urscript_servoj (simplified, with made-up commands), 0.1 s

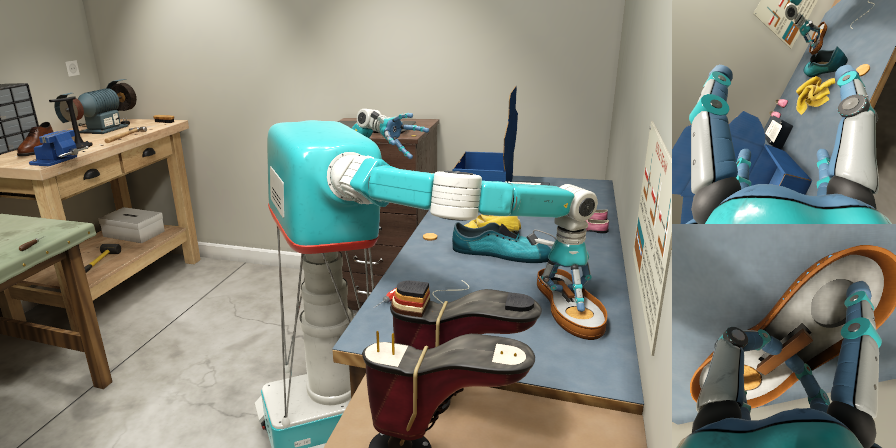R joints 52 94 -59 86 99 -78 22, 424 -578 25, -1 0 -100, 96 -27 -1, 10, tips 0 -12 111, 82 0 119, 0 11 111, -87 0 116. L joints 23 41 13 137 -82 67 -111, 374 173 245, 33 -93 -16, -94 -31 -11, 126, tips 0 73 123, 73 0 123, 0 -73 123, -73 0 123. Torso joints 321. Base. Camera -372 -1543 668, 25 90 -36, 96 -29 -6
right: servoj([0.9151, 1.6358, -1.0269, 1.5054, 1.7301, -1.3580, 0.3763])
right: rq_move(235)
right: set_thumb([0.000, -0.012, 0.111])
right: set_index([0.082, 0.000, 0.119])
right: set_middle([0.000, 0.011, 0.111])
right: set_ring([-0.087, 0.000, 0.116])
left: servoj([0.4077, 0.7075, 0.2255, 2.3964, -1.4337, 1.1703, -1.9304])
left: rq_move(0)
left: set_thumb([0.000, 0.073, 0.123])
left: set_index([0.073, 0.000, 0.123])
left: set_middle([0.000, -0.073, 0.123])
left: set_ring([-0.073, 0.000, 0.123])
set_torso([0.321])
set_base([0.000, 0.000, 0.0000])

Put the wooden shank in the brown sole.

right: servoj([0.9125, 1.6348, -1.0266, 1.5050, 1.7294, -1.3553, 0.3758])
right: rq_move(255)
right: set_thumb([0.000, -0.009, 0.109])
right: set_middle([0.000, 0.006, 0.107])
right: set_ring([-0.086, 0.000, 0.117])
